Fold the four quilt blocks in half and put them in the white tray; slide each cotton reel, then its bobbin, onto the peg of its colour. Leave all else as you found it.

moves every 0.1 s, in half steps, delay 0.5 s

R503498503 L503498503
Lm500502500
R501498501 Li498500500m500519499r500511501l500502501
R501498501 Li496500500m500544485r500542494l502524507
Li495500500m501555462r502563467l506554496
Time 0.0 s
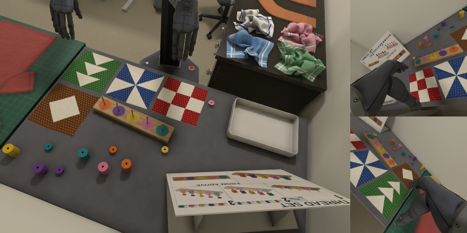C560 R420643424500600500493500400096t515488623i521606624m504606625r487607622l472604602e409645505 L516626391500600500507500600096t515512623i521394624m504394625r487393622l472396602e516629470

Lm502541456r503551448l507561468
Li498500500m502518469l505539455
Lm501504487l501511465
Lm500501494l500499484
L501500501m500500495r500499495l500499494
Rm500498500 Lm500500497
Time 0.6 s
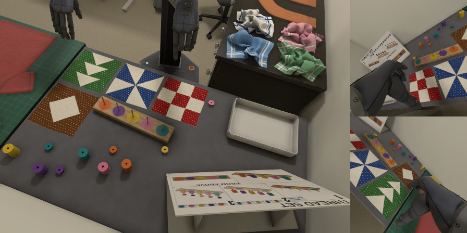C560 R420643424500600500493500400096t515488623i521606624m504606625r487607622l472604602e409645505 L516626391500600500507500600076t515512623i517395624m505447599r488450603l476437606e516629470

Ri498500500m500481499r500489501l500498501
Ri496500500m500456485r500458494l502476507
Ri495500500m502445462r502437467l506446496
Rm502459456r503449447l507439468
Ri498500500m502482469r502477457l505461455
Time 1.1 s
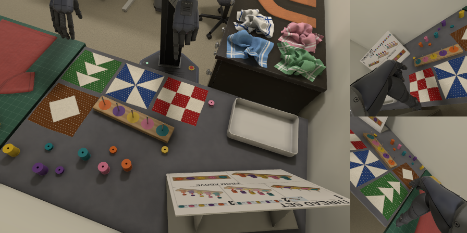C560 R420643424500600500493500400096t515488623i521606624m504606625r487607622l472604602e409645505 L515626391500600500507500600072t515512623i515394624m506456575r490460567l478461561e516629470

Rl501489465
Rm500499494r500500496l500500486
Rm500500495r500500498l501500497
R501492501r500500498l501500498 L503492503
R501478501r500500498e499480499 L503478503e501480499
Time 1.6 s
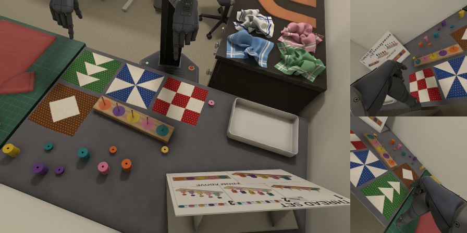C560 R420643424500600500493500400072t515488623i516604624m506545585r490540580l478541587e409645505 L515626391500600500507500600072t515512623i515394624m506456575r490460566l478461560e516629470

R503462503r500500498l500500498e500464500 L503462503e500464500
R503452503r500500498e500456497 L503454503e500454500
R503452503l500500499e499456496 L503452503e500454497
R501456501l500501499e499458499 L501456501e501458499
R501470501r500501499e504466504 L501470501e503466503
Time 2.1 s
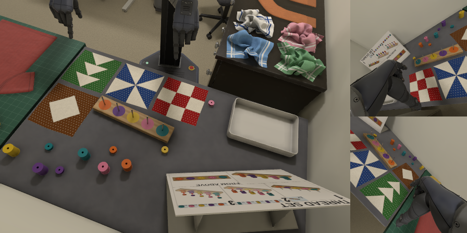C560 R420642424500600500493500400072t515488623i515605624m506543574r490540569l479538562e409644505 L515625391500600500507500600072t515512623i515394624m506456575r490460566l478461560e516629470

R503486503
R503496503 L503498503
hold
hold
hold
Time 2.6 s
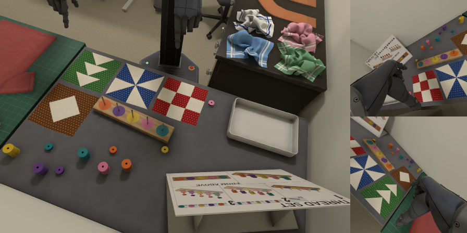C560 R420630424500600500493500400072t515488623i515605624m506543574r490539567l479539560e409633504 L515613391500600500507500600072t515512623i515394624m506456575r490460566l478461560e516618469

B501500500
B506497501
B516492503
B527487506
B537483508
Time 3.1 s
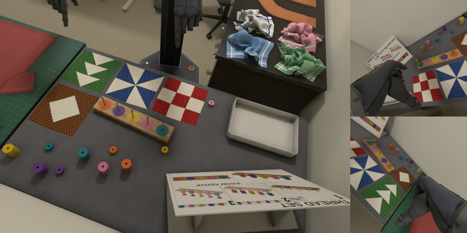C560 R420629424500600500493500400072t515488623i515605624m506543574r490540566l479539560e409631505 L515613391500600500507500600072t515512623i515394624m506456575r490460566l478461560e516616470

B544479509
B549477510
B552476511
B552476511
B550477511
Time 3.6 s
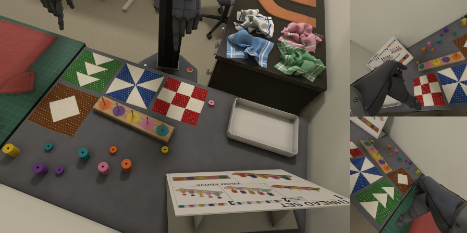C560 R417629416500600500494500400072t515488623i515605624m506543574r490540566l479539560e406631498 L513612384500600500506500600072t515512623i515394624m506456575r490460566l478461560e514616464

B546479510
B539482508
B530485506
B521490505
B510495502
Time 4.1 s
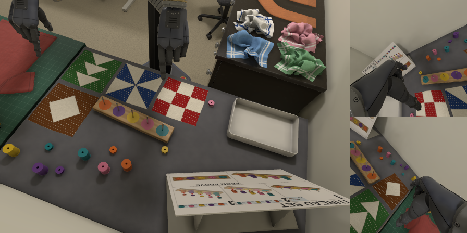C560 R407630385500600500498500400072t515488623i515605624m506543574r490540566l479539560e394631468 L504613356500600500502500600072t515512623i515394624m506456575r490460566l478461560e502616438

hold
hold
hold
hold
hold
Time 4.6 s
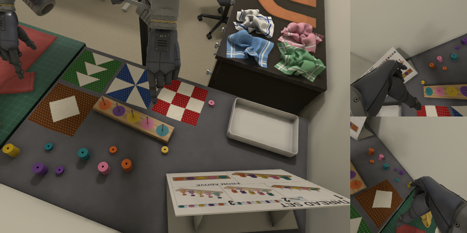C560 R402630365500600501501501400072t515488623i515605624m506543574r490540566l479539560e385631446 L500613339500600501499500600072t515512623i515394624m506456575r490460566l478461560e495616419

hold
hold
hold
R527498507499502499500t500505501i500495501 L514500508499502501500t500495501i500505501
R554500505500504497500t500512501i500489501 L527504510500504503500t500488501i500511501
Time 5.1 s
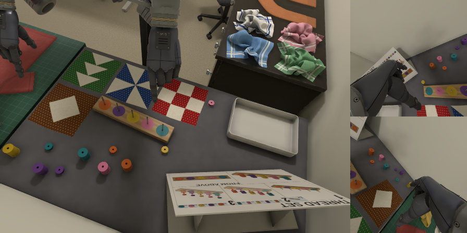C560 R402629366500600500501500400072t515488623i515605624m506543574r490540566l479539560e385631445 L500612340500600500499500600072t515512623i515394624m506456575r490460566l478461560e495616419

R581502507501506496500t500512501i500487501 L540508514500506506500t500488501i500513501
R596504511500508494500t500513500i500487500 L547512518500508506500t500487500i500514500
R600504512499508493500t500512500i500487500e524510470 L548516520501508507500t500488500i500513500
R599506514500508494500t500513500i500487500e524506467 L547518521501508507500t500487500i500513500
R595510512500508494500t500513500i500489500e528506466 L544522521500508506500t500487500i500511500
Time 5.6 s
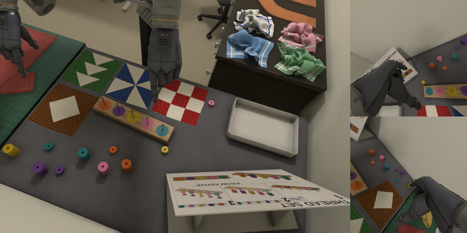C560 R407629366501600500499500400063t515493624i516599625m506543574r490540566l479539560e386632444 L502613340499600500501500600064t515507624i515401625m506456575r490460566l478461560e495617418

R593512511499508493500t500508500i500493500r500500499l500500499e532508467 L543524520500508506500t500492500m500500499r500500499l500500499
R591514511499506493500t499500500i500498500 L543528520501508507500t499500500i500502500m500500499
R589514512499506493500t500502500i500499500 L541530521501508507500t500498500i500501500m501500500
R586516512499508493500t500505499i500493499 L538532521501506507500t500494499i500508499m500500499
R584518512499506493500t502519497i502481496m500500497r500501498l501500498 L535532521500506508500t502481497i502520496m500500497r500500497l501499498
